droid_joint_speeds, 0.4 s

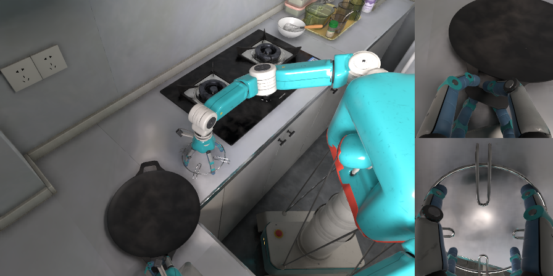R joints 73 27 -56 64 -108 95 22, 564 -133 18, -2 1 -100, -90 -43 2, 126, tips 0 -72 123, 73 0 123, 0 73 123, -73 0 123. L joints 60 35 -35 39 -78 57 -113, 698 244 18, 43 -67 -60, -38 -74 56, 8, tips 0 7 120, 17 0 123, 0 -14 122, -15 0 122. Torso joints 379. Camera 573 459 884, -2 -62 -79, -100 2 2

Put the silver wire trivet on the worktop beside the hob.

[-0.02, -0.08, -0.04, -0.12, -0.03, -0.07, -0.03, 0.00, 0.000, 0.000, 0.000, 0.000, 0.000, 0.000, 0.000, -0.005, 0.002, 0.003, 0.000, 0.000, 0.01, -0.01, 0.00, -0.02, 0.00, 0.00, -0.01, 1.00, 0.000, 0.000, 0.000, 0.000, 0.000, 0.000, 0.000, 0.000, 0.000, 0.000, 0.000, 0.000, 0.000]
